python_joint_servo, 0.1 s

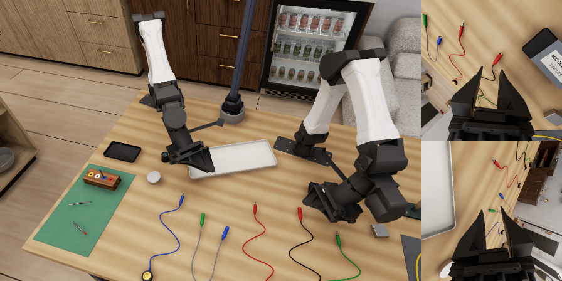R joints 44 9 121 2 80 77, 339 68 914, 41 64 -65, 29 59 75, 36. L joints -33 3 116 59 64 4, 303 364 893, 25 -36 -90, -54 72 -43, 36. Camera 764 290 1562, -60 -31 -74, -44 90 -1
right.servo_j([0.766, 0.151, 2.106, 0.041, 1.397, 1.341])
right.gripper.move(0.036)
left.servo_j([-0.569, 0.061, 2.028, 1.035, 1.122, 0.078])
left.gripper.move(0.036)

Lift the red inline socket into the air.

right.servo_j([0.822, 0.257, 1.950, 0.137, 1.457, 1.243])
left.servo_j([-0.498, 0.063, 2.014, 1.035, 1.222, 0.059])
